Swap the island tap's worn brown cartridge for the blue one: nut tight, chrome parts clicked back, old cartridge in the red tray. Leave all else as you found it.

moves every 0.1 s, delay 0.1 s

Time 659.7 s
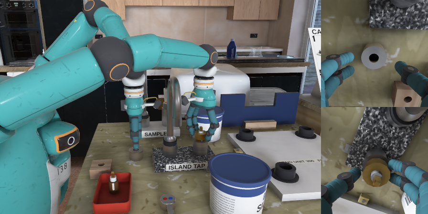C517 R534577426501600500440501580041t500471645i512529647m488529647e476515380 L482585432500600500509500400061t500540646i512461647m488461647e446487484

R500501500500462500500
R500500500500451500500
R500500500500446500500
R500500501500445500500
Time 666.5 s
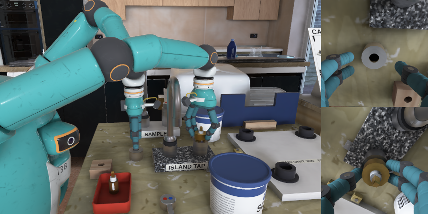C517 R534577426500600500441500581034t500474646i512526647m488526647e476515379 L482585432500600500509500400061t500540646i512461647m488461647e446487484

Rt500497500i500503500m500503500
Rt500497500i500503500
hold
R500500501500498500500i500501500
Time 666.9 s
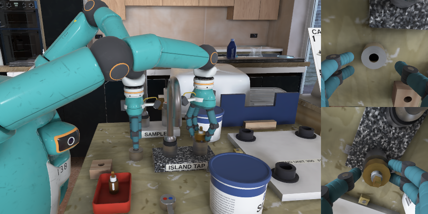C517 R534577426500600500446500584040t500471646i512529647m488528647e476515379 L482585432500600500509500400061t500540646i512461647m488461647e446487484

R500500501500489500500t500499500m500501500
R500500500500476500500t500499500
R500500500500461500500
R500500500500451500500
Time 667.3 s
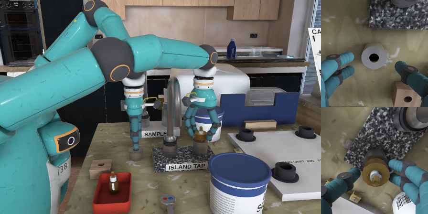C517 R534577426501600500420501560042t500470646i512529647m488529647e476516379 L482585432500600500509500400061t500540646i512461647m488461647e446487484

R501500500500446500500
R501500501500445500500
R500500501500445500500
R499500501500445500500
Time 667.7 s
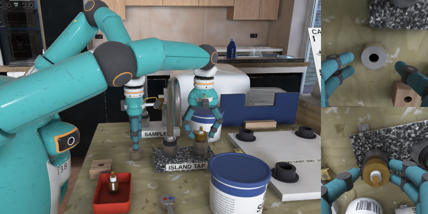C517 R534577427501600500401501483042t500470646i512529647m488529647e478518377 L482585432500600500509500400061t500540646i512461647m488461647e446487484

R499500501500445500500e501503499
R500500500500445500500
R500500500500444500500
R500502500500444501500
